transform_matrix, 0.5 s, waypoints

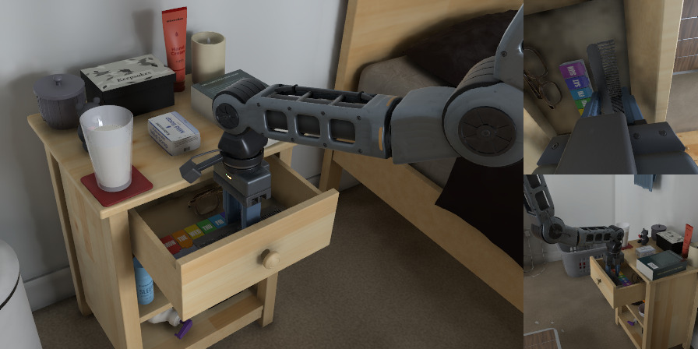R 684 143 515, -6 0 -100, -100 -7 6, 39. Camera 105 528 1138, 65 -47 -60, -55 -83 6
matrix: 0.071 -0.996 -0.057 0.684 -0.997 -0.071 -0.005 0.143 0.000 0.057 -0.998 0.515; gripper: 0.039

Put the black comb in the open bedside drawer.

matrix: 0.068 -0.996 -0.060 0.683 -0.998 -0.068 -0.001 0.143 -0.003 0.060 -0.998 0.465; gripper: 0.034
